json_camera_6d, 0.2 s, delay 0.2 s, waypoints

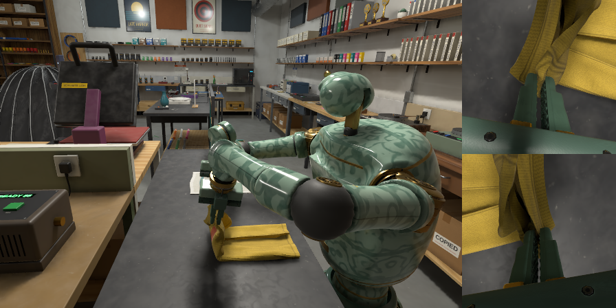R -55 146 861, -13 99 9, -98 -12 -13, 5. L -43 184 749, -16 85 51, 99 12 12, 7. Base. Camera 1349, 2 -95 -32
{"right": {"position": [-0.055, 0.146, 0.861], "rotation": [0.119, 0.105, -0.987, -0.985, -0.115, -0.131], "gripper": 0.005}, "left": {"position": [-0.043, 0.184, 0.749], "rotation": [-0.038, -0.519, 0.854, 0.986, 0.120, 0.116], "gripper": 0.007}, "base": [0.000, 0.000, 0.000]}

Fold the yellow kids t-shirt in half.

{"right": {"position": [-0.055, 0.146, 0.861], "rotation": [0.119, 0.106, -0.987, -0.985, -0.117, -0.131], "gripper": 0.000}, "left": {"position": [-0.043, 0.184, 0.749], "rotation": [-0.038, -0.518, 0.855, 0.986, 0.120, 0.116], "gripper": 0.007}, "base": [-0.043, 0.001, 0.001]}
